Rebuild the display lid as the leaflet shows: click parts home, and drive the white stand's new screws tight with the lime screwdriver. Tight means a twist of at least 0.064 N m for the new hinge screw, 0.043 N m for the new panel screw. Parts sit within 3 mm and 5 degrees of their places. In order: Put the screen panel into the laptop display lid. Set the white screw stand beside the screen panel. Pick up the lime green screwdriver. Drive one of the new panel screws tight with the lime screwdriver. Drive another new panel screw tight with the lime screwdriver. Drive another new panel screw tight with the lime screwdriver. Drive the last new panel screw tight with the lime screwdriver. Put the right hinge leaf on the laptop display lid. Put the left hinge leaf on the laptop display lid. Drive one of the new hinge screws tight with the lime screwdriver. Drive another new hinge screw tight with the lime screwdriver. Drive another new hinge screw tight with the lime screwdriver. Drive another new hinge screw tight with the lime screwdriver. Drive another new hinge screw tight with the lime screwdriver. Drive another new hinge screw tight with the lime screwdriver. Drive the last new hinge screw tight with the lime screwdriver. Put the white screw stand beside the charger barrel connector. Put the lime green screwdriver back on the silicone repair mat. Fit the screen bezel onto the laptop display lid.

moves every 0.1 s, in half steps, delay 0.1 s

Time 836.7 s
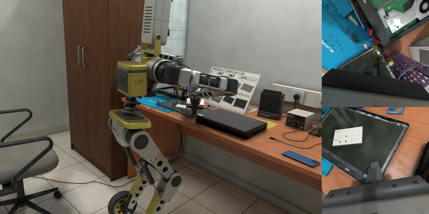C517 R561640683507578563599502487000e590574589 L538617763505600505597496476010e465550747

L500506500506624506500
L500506500506622506500
L499506502504614506500e500500500
L501506503503572503500
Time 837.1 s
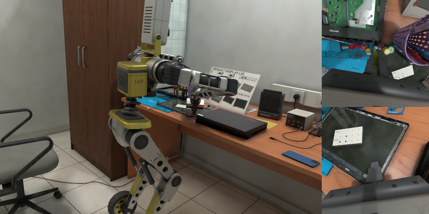C517 R561640683507578563599502487000e590573589 L538617763505600504544502410010e465550747

L502506501502528501500
L500506500
hold
hold
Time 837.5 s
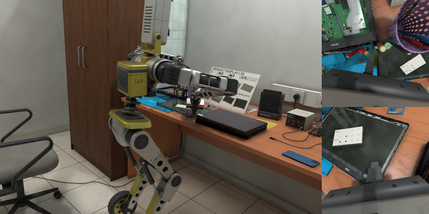C517 R561640683507578563599502487000e590573589 L538617763505600505533503406010e465550747

L499500502
L499496502500492500500
L499496502499450497500
L502496501495406496500
L500498500493386495500
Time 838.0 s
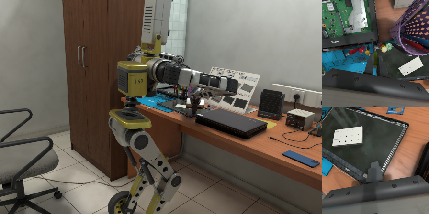C517 R561640683507578563599502487000e590573589 L538616763505600505564501423010e465550747

L500500500494380494500e503490499
L498502499496380494500
L500500500496380494500
L500500500494380494500
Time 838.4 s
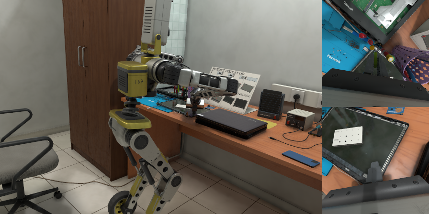C517 R561640683507578563599502487000e590574589 L538616763505600505599496490010e465549747

L500500500494380494500
L498500499493380495500
L498500499493380495500e498496499
L500500500496380494500
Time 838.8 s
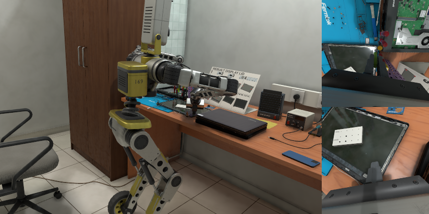C517 R561640683507578563599502487000e590574589 L538616763505600504569494572010e465549747

L501500498496380494500
L501502498494378494500e503490499
L500502500494378494500
L502500501496380494500
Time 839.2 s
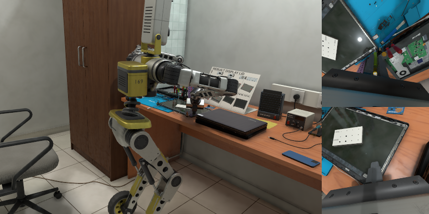C517 R561640683507578563599502487000e590574589 L538617763505600505486496599010e465547747

L500500500495380496500
L501500498493380495500
L502500501494380494500
L502500501494380494500e503492499
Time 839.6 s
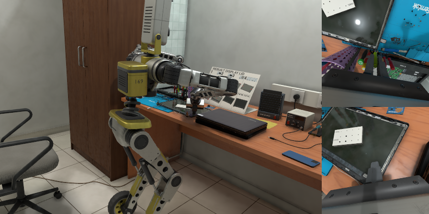C517 R561640683507578563599502487000e590574589 L538616762505600505414502551010e465548747

L502500501494380494500
L502500501495380496500
L500500500495380496500
L500500500494378494500e503492499
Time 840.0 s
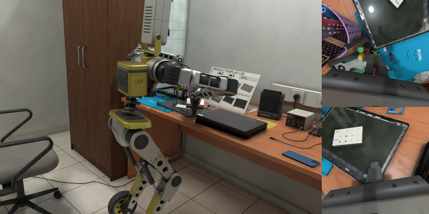C517 R561640683507578563599502487000e590573589 L538616763505600505406506465010e466547747

L502500501494378494500
L502500501493380495500
L499502502495388496500
L499506502497430497500
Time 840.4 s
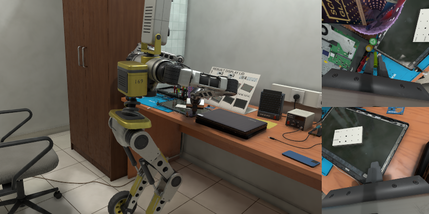C517 R561640683507578563599502487000e590574589 L538616763505600505469506405010e467545747

L500508500499474497500
L500506500
L500506500500508500500
L500506500501552503500
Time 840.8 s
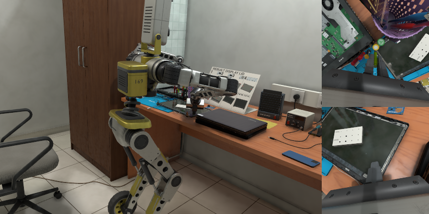C517 R561640683507578563599502487000e590574589 L538617763505600505490505401010e466546747

L500506500504596506500e498500499
L500506500504618506500
L500506500504622506500
L500506500505622504500
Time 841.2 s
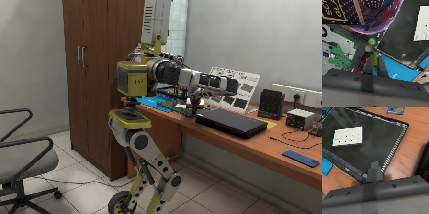C517 R561640683507578563599502487000e590574589 L538617763504600504429506430010e467546747

L498506499507624505500e496502501
L498506499507624505500
L500506500506622506500
L499506502506622506500
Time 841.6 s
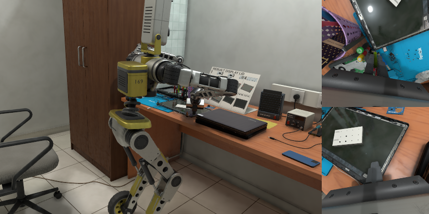C517 R561640683507578563599502487000e590574589 L538617762505600505401504512010e466547747

L499506502504624506500
L499506502505624504500e497504501
L499506502507622505500
L499506502507622505500
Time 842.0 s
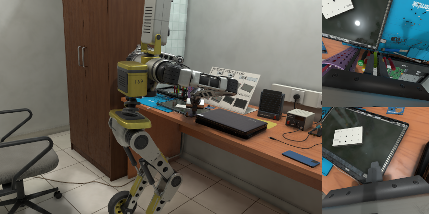C517 R561640683507578563599502487000e590574589 L538617762505600504448499585010e466548747

L499506502506622506500
L499506502506624506500e500500500
L499506502504624506500
L499506502504622506500
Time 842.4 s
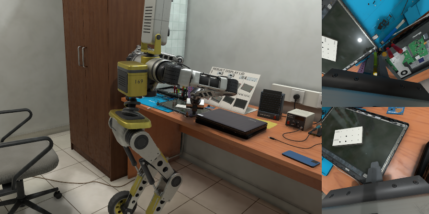C517 R561640683507578563599502487000e590574589 L538617763505600505534494594010e465549747

L499506502506622506500
L499506502507624505500e502500501
L501506503505624504500
L501506503506622506500
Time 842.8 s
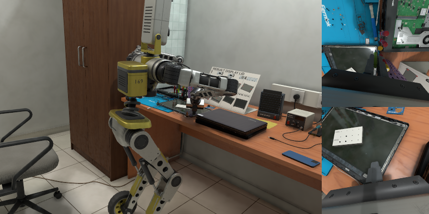C517 R561640683507578563599502487000e590573589 L538617763505600505595494531010e465549747

L501506503506622506500
L501506503506622506500
L501506503507622505500
L500506500507622505500e500498500
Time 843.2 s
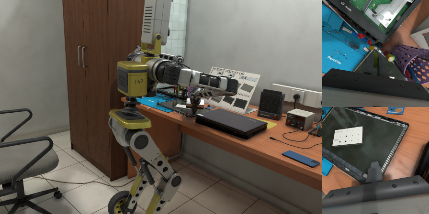C517 R561640683507578563599502487000e590573589 L538617763505600504584499445010e465551748

L500506500506614506500
L502506501503574503500
hold
L499506502500506500500
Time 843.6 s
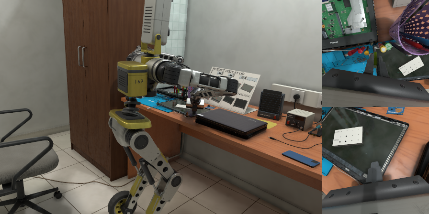C517 R561640683507578563599502487000e590574589 L538617763505600504533502406010e466550747

hold
hold
L500500500
L500494500500492500500
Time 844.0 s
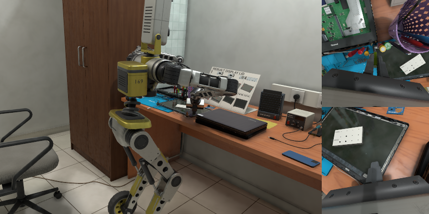C517 R561640683507578563599502487000e590574589 L538617763505600504533502406010e465550747

L499492502499452497500
L499492502495406496500
L500492500493384495500
L500492500496380494500e503488499
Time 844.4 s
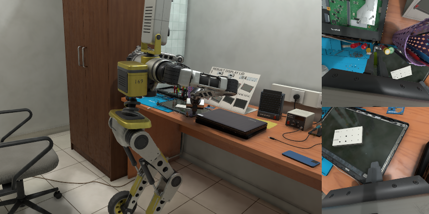C517 R561640683507578563599502487000e590574589 L538615763505600504579499439010e465550747

L500492500496380494500
L500494500494380494500
L498498499493380495500
L498500499493380495500
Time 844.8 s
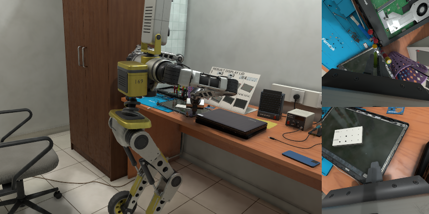C517 R561640683507578563599502487000e590574589 L538614763505600505597494524010e465549747

L500500500494380494500e498494499
L500500500496380494500
L501500498496380494500
L501500498494380494500
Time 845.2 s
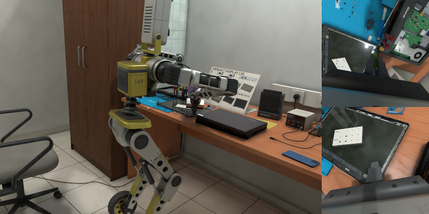C517 R561640683507578563599502487000e590573589 L538614763505600505542494591010e465548747

L500500500494378494500e503492499
L500500500493378495500
L503500499495380496500
L500500500496380494500
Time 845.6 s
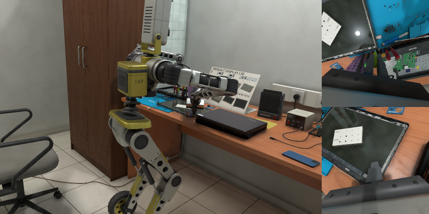C517 R561640683507578563599502487000e590574589 L538614762505600505455498589010e465547747

L500500500496380494500
L502500501494380494500e503492499
L503500499494380494500
L502500501493380495500
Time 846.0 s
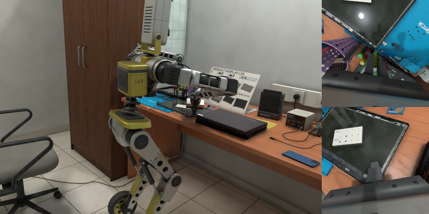C517 R561640683507578563599502487000e590573589 L538614762505600505402504520010e465546747

L500502500493380495500
L502500501493380495500e505490498
L502500501496380494500
L501500503496378494500
